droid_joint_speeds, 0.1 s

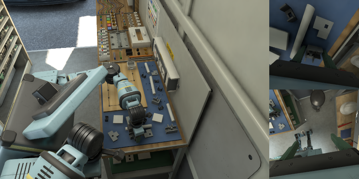R joints 28 130 49 113 -37 102 -130, 331 -278 339, 0 0 -100, 0 -100 0, 110. L joints 127 15 -93 92 93 -88 90, 509 21 26, -1 0 -100, 23 -97 -1, 57. Torso joints 296. Base. Camera 417 -559 1009, 10 69 -72, 99 -13 1

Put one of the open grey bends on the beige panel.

[0.00, 0.00, 0.00, 0.00, 0.00, 0.00, 0.00, 0.00, -0.02, 0.04, 0.00, 0.05, -0.04, 0.05, 0.02, 0.48, 0.000, 0.000, 0.000, 0.00]
